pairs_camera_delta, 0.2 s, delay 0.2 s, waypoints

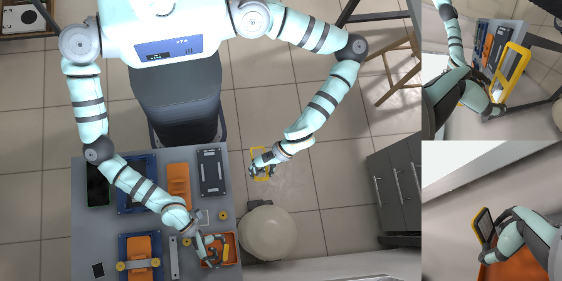R 44 339 1047, 92 22 33, -13 96 -26, 26, tips 12 14 91, 13 67 92, 5 38 52. L 164 111 1115, 5 70 71, 99 -10 4, 28, tips 13 -12 104, 13 -68 105, 5 -38 52. Camera 1179, 0 -26 -97

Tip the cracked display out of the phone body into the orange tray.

R: position x=+0 y=+0 z=+0 rotation rx=-0.6 ry=+3.5 rz=-0.5 grip=-15 thumb thumb_x=+1 thumb_y=+13 thumb_z=-5 index index_x=+3 index_y=-15 index_z=-6 middle middle_x=+0 middle_y=-1 middle_z=+1 | L: position x=+0 y=+0 z=+0 rotation rx=-0.2 ry=+0.1 rz=+0.1 grip=-14 thumb thumb_x=+2 thumb_y=-23 thumb_z=-5 index index_x=+2 index_y=+23 index_z=-5 middle middle_x=+0 middle_y=+0 middle_z=-1
